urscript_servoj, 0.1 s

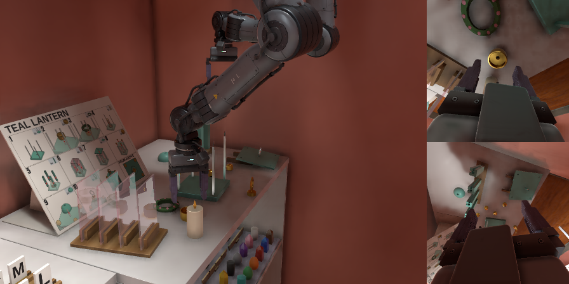R joints -11 6 -2 114 25 -103 32, 360 -289 290, 0 0 -100, -80 -60 0, 94. L joints -35 -3 -11 92 16 -57 -45, 157 174 68, 0 0 -100, -63 -78 0, 68. Torso joints 786. Base. Camera -463 950 522, 55 -78 -30, -82 -57 0
servoj([-0.1929, 0.1043, -0.0345, 1.9815, 0.4316, -1.8033, 0.5581]) # right
rq_move(0) # right
servoj([-0.6027, -0.0447, -0.1994, 1.6040, 0.2795, -0.9980, -0.7792]) # left
rq_move(71) # left
set_torso([0.786])
set_base([0.000, 0.000, 0.0000])

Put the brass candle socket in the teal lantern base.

servoj([-0.5590, -0.0586, -0.1759, 1.5004, 0.2437, -0.9394, -0.7620]) # left
set_base([0.000, 0.000, 0.0002])
